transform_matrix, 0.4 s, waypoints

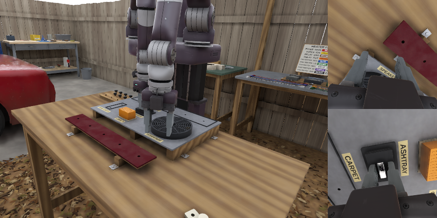R 217 37 84, 0 -1 -100, 100 0 0, 23. L 416 322 132, 0 0 -100, 50 -87 0, 55. Base. Camera 834 717 413, -70 -63 -35, -68 73 5
right matrix: -0.005 1.000 -0.002 0.217 1.000 0.005 -0.006 0.037 -0.006 -0.002 -1.000 0.084; gripper: 0.023
left matrix: 0.865 0.501 0.004 0.416 0.501 -0.865 0.002 0.322 0.004 0.000 -1.000 0.132; gripper: 0.055
base: 0.000 0.000 0.000

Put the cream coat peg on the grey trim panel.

right matrix: -0.005 1.000 -0.003 0.216 1.000 0.005 -0.007 0.037 -0.007 -0.003 -1.000 0.129
left matrix: 0.865 0.501 0.004 0.416 0.501 -0.865 0.003 0.321 0.005 -0.001 -1.000 0.132
